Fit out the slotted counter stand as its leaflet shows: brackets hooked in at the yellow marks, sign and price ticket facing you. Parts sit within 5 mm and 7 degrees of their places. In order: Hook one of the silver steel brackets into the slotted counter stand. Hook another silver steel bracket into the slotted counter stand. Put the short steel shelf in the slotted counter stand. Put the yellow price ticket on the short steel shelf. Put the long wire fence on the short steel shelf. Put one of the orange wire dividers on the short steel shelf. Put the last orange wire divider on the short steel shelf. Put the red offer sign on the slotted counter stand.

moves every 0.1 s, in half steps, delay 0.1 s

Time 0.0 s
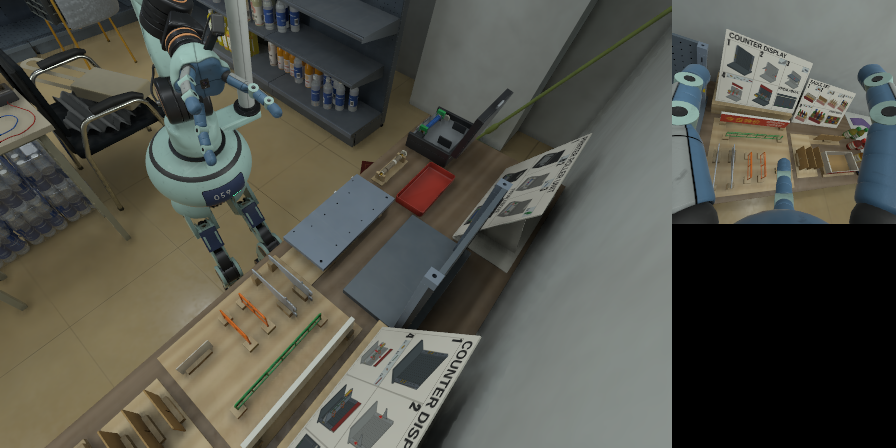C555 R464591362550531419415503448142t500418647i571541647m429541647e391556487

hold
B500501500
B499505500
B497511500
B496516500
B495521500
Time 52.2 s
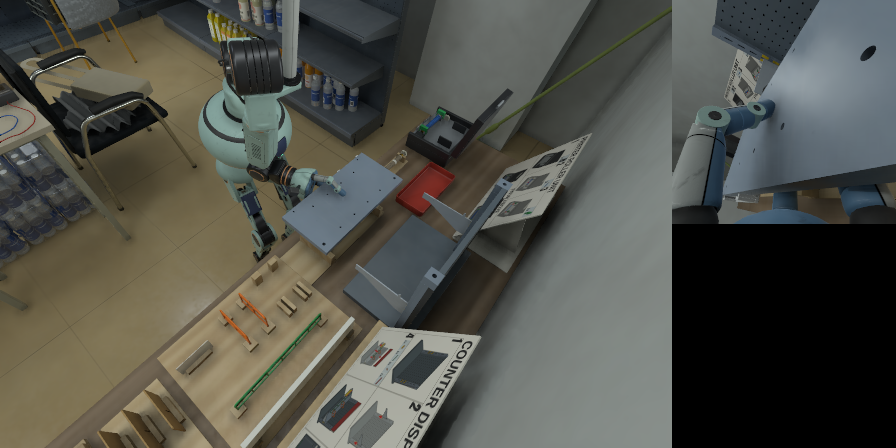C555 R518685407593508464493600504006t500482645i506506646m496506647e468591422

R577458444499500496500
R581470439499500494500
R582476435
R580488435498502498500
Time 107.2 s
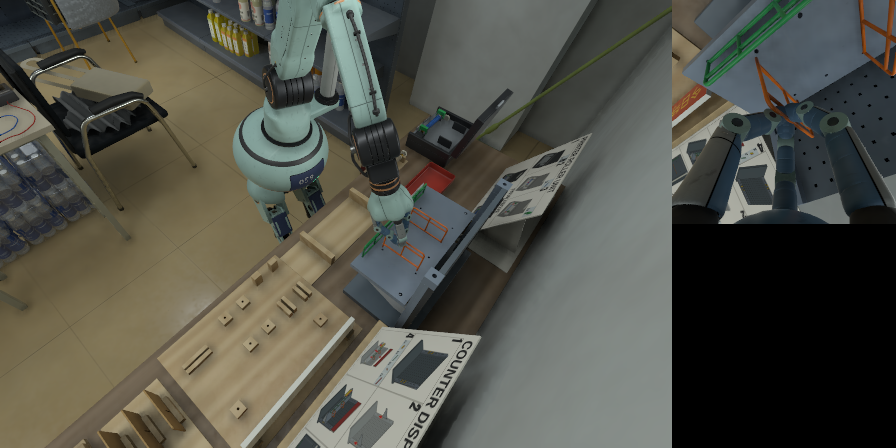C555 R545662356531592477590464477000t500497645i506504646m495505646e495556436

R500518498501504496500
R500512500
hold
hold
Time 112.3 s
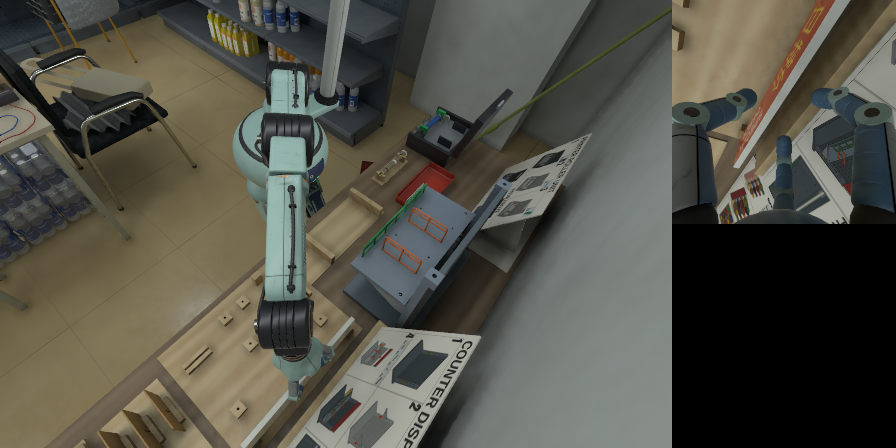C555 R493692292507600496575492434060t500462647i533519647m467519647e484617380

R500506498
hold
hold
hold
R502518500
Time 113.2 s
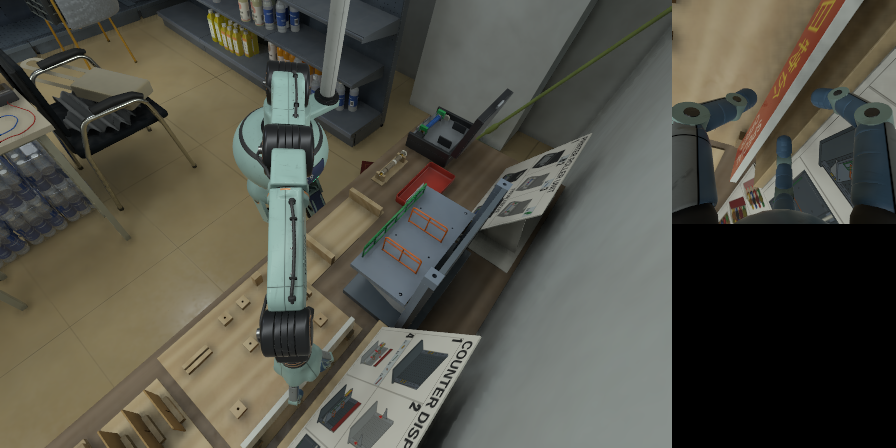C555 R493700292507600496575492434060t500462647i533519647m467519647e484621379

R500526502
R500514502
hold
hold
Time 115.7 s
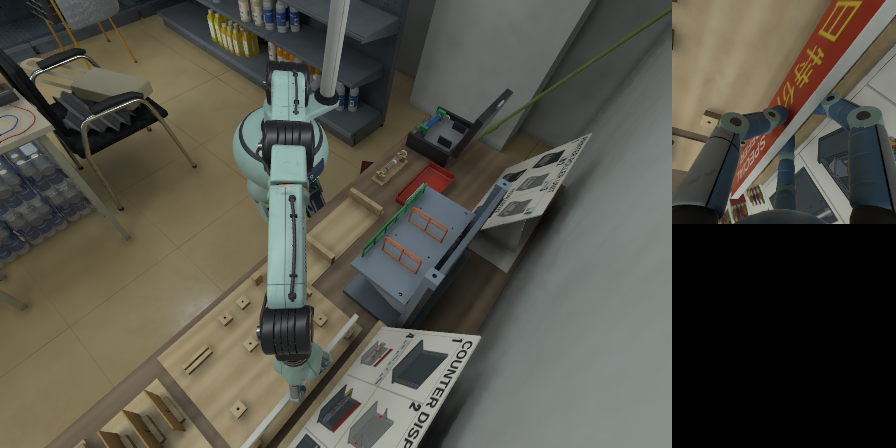C555 R493694292507600495575492434027t500496645i525518647m475518647e484616380

R500494500
hold
hold
R496476502
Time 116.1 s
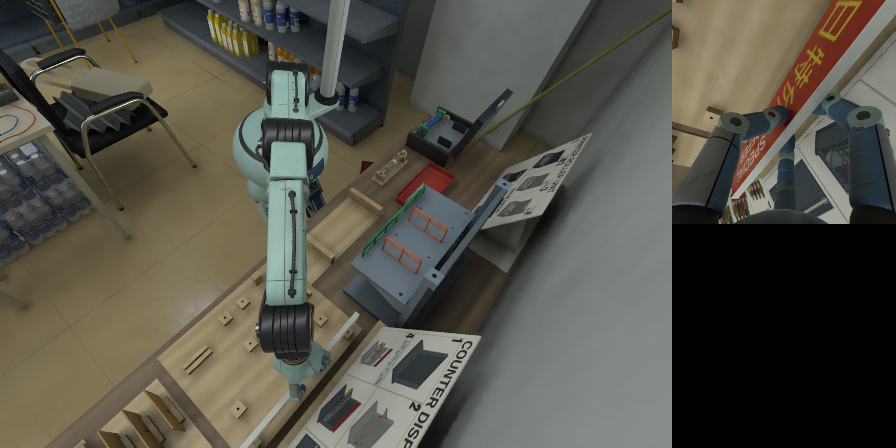C555 R493693292507600495575492434027t500496645i525518647m475518647e484616380

R495452507500500498500
R493428511496500497500
R496412515491500493500
R501400524484500486500
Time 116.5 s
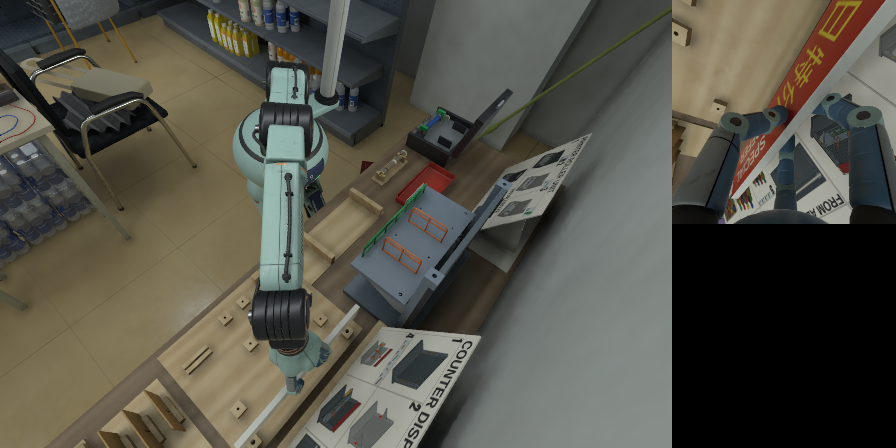C555 R493679293510599492575487435027t500496645i525518647m475518647e483603385

R508402531477500481500
R517404540477500481500
R528410547480500482500
R539420551489500489500
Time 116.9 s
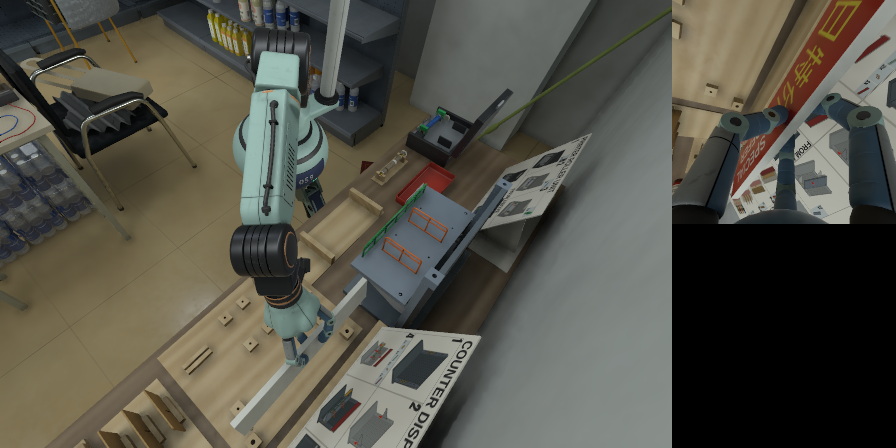C555 R497658301523594475571466438027t500496645i525518647m475518647e482578401

R549428554495500495500
R558440557
R565446562
R569454566
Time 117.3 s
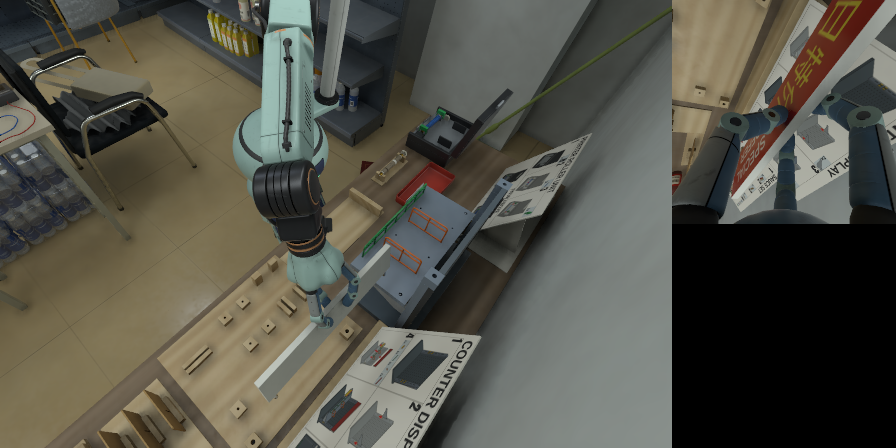C555 R509644314525593472570463439027t500496645i525518647m475518647e487566416

R571460565
R571464565
R573464565
R571464565
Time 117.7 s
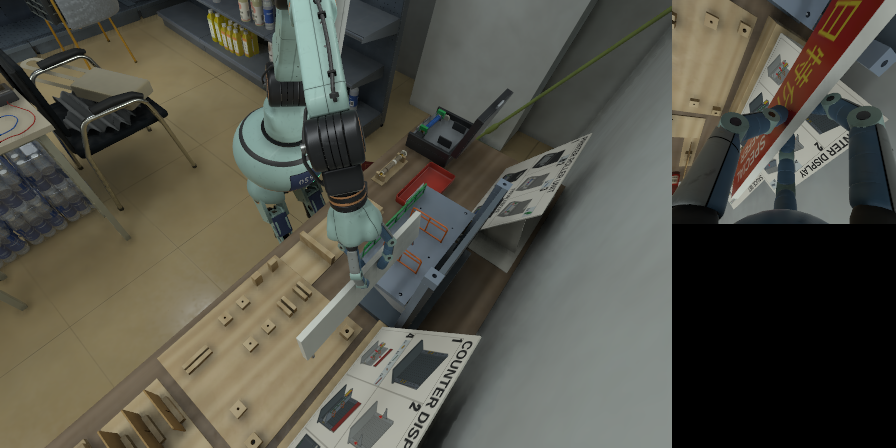C555 R525636328525593473570463439027t500496645i525518647m475518647e491559429

R573464567
R573462567
R571464565502500500500
R573464565502500502500
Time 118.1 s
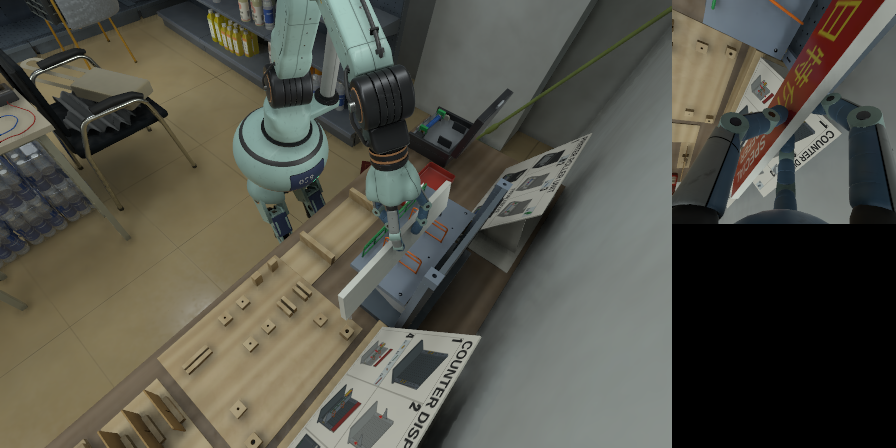C555 R541628343525593473570463439027t500496645i525518647m475518647e493554439

R573464565506500503500
R575464567511500509500
R575466563516498512500
R583472552518498514500
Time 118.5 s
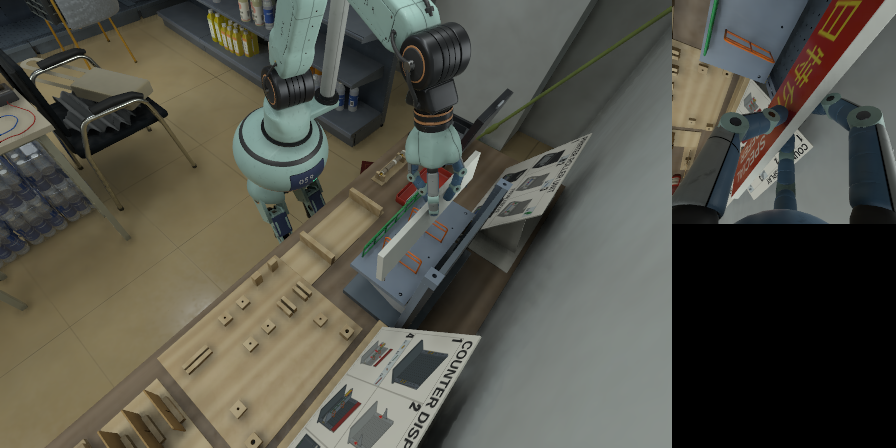C555 R557620357519596479572472437027t500496645i525518647m475518647e496554442

R591482533518500514500
R587498501513500508500
R576512476507500505500
R552518469
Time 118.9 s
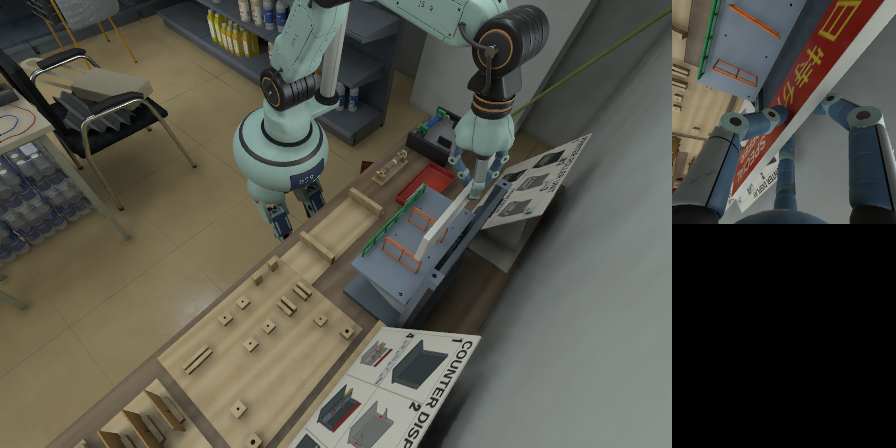C555 R575619359511599488574484435027t500496645i525518647m475518647e510563432

R535514475
R516506486
hold
hold
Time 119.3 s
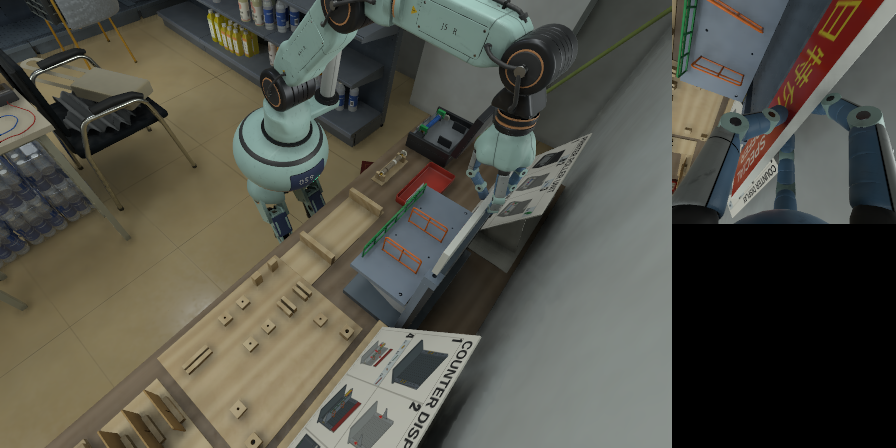C555 R580621356511599488574484435027t500496645i525518647m475518647e515568427

hold
R504510501502500500500
R508518501
hold
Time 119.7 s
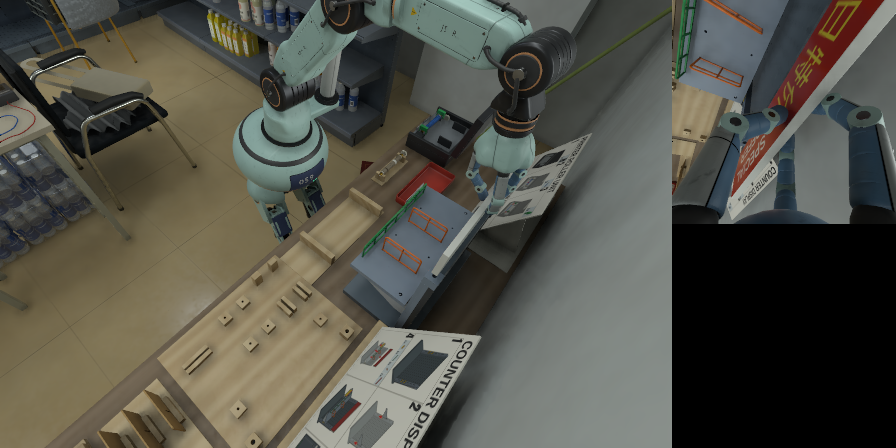C555 R581624356511599489574485434027t500496645i525518647m475518647e515568427

R500502500
hold
hold
hold
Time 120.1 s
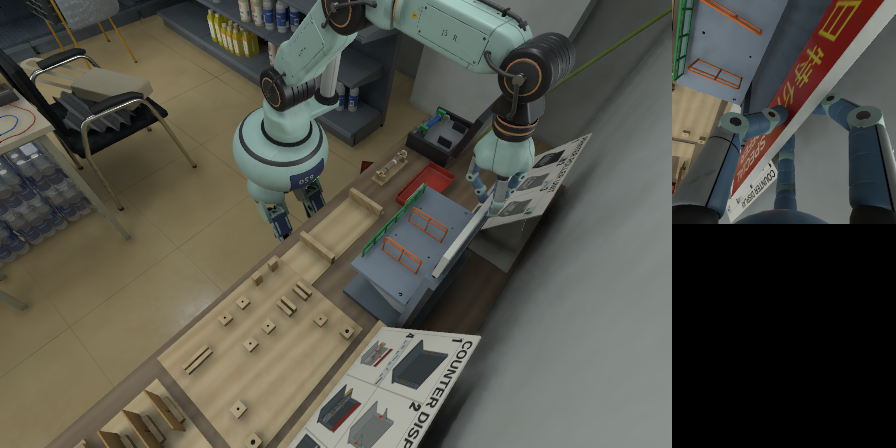C555 R581624356511599489574484434027t500496645i525518647m475518647e515568427

R500506500
R500514502
R500518500
R500518500
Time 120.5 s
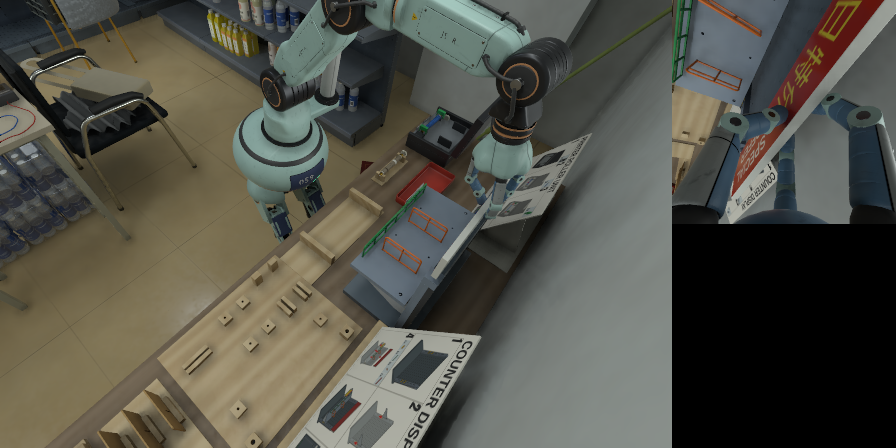C555 R581627356511599489574484435027t500496645i525518647m475518647e515568427

R500518500
R500516500
R500510500
hold
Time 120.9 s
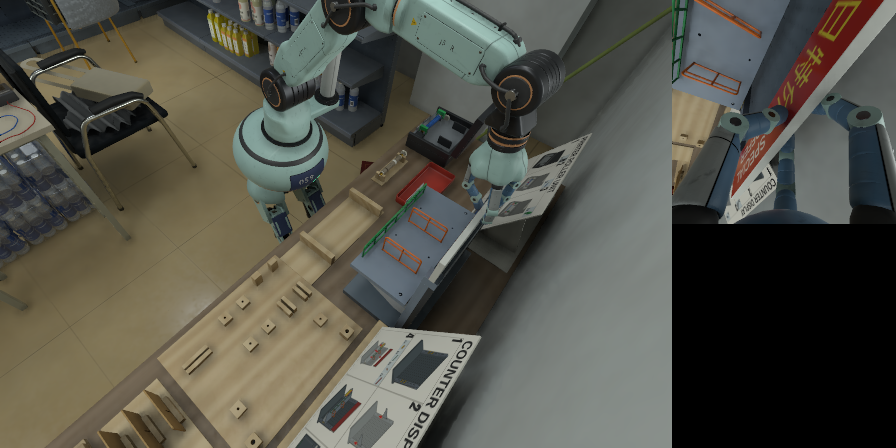C555 R581630356511599489574484435027t500496645i525518647m476518647e515568427

hold
Rt500502499i500498500m500498500
Rt500500501i499500500m501500500
Rt500498500i502501500m498501500
Rt500497500i504501500m496501500
Rt500484500i510503500m490503500
Rt500469499i520507499m481506498
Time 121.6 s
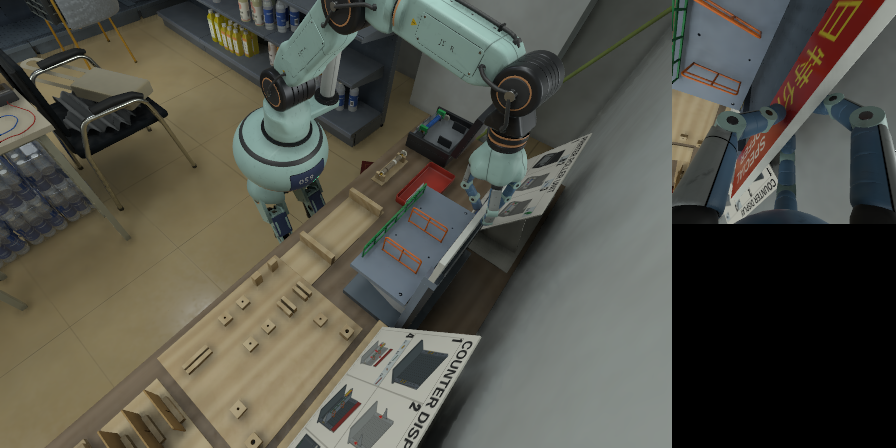C555 R581630356511599489574484435039t500489646i529521647m471521648e515568427

Rt500482500i507500500m494500499
R498484502t500485500i507502499m494501499
R496462502t500483501i512506500m489505500
R476454513496500497500i510505500m491505500
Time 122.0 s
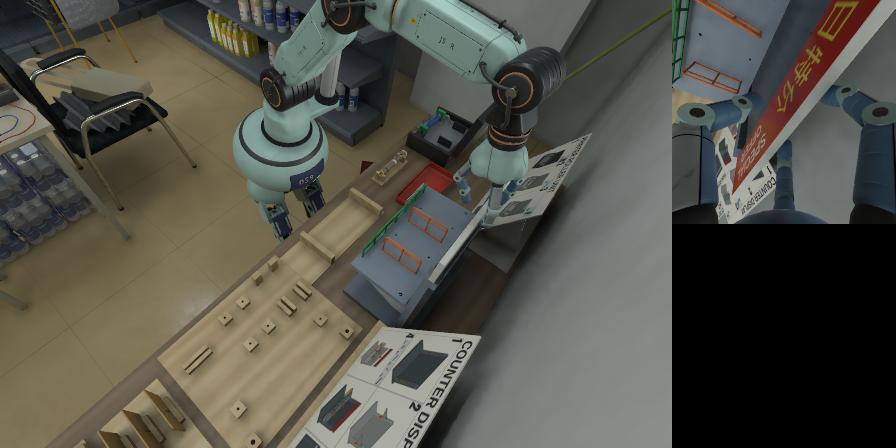C555 R580626356511599489574484435074t500462646i543525647m459524647e515567427

R447460529489500489500i503502500m497502500
R423464542484500486500i496497500m504498500
R413468548486500488500i494496500m504497500
R415474545489500489500t500499500m503498500
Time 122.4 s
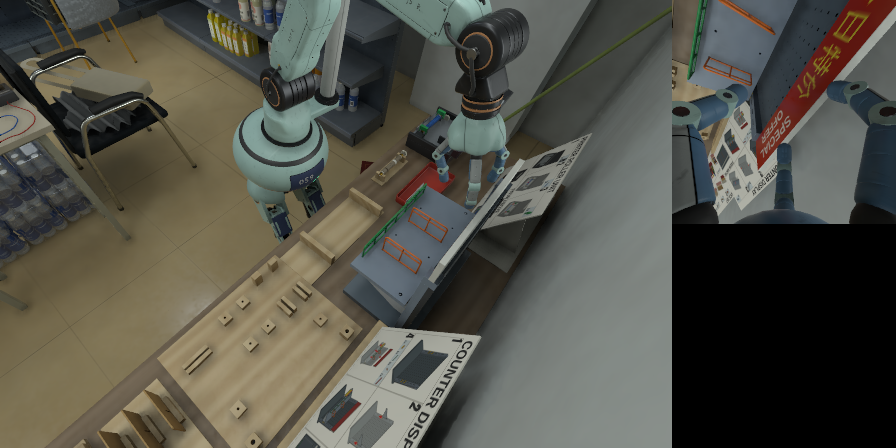C555 R566618364520596479572471437083t500453647i544526647m457525647e498554444

R427478540491500491500
R440482532491500493500
R455486524493500495500
R476492513
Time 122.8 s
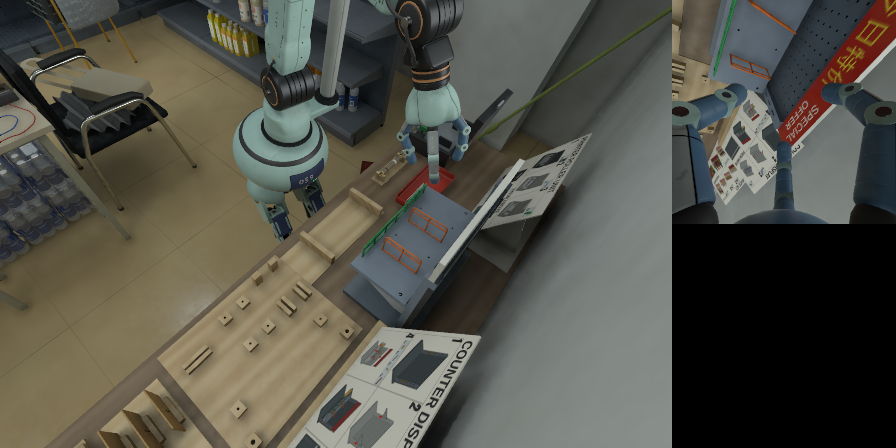C555 R552614371526592472570462439081t500452647i542524647m458524647e485549459

hold
hold
hold
hold
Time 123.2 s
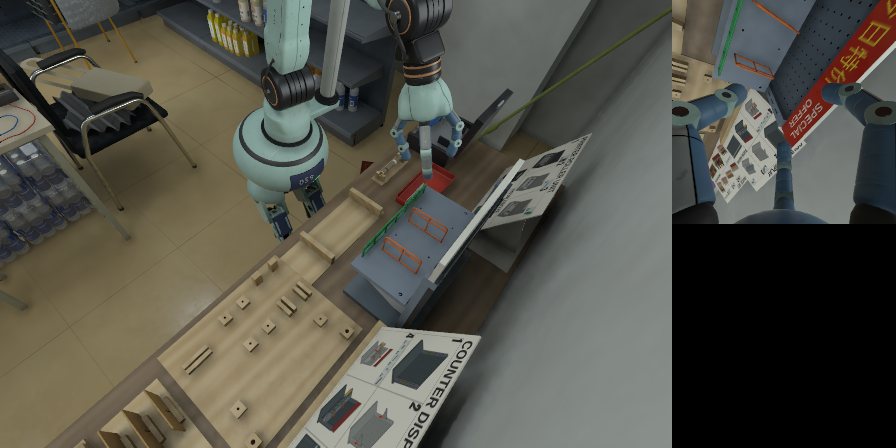C555 R551614372526593473570462439081t500452647i542524647m458524647e485548460

hold
hold
hold
hold
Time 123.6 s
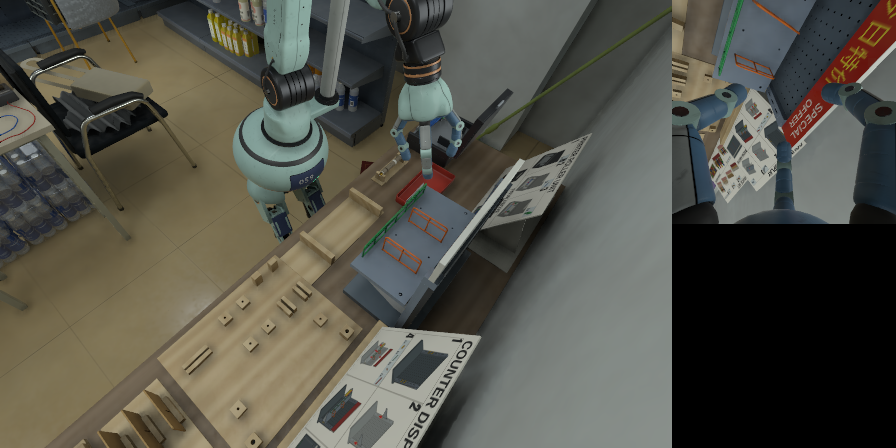C555 R551614372526593473570462439081t500452647i542524647m458524647e485548459

hold
hold
hold
hold
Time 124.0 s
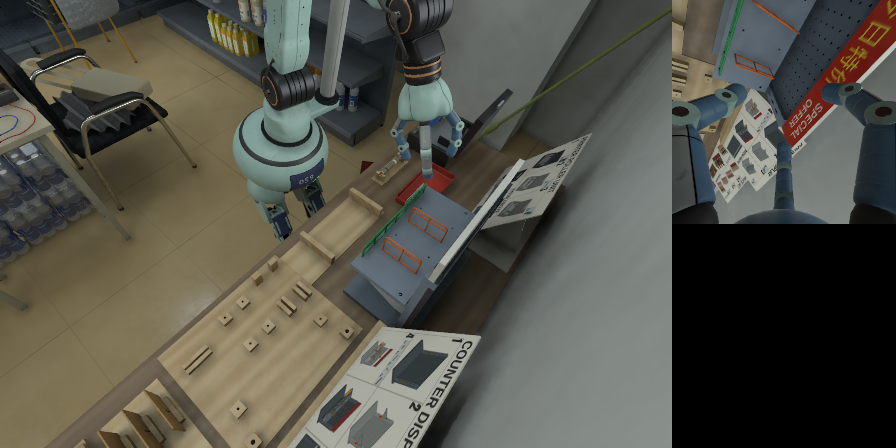C555 R551614372526593473570462439081t500452647i542524647m458524647e485548459

hold
hold
hold
hold
hold
R500500500498500500500
hold
hold
R500500500
done
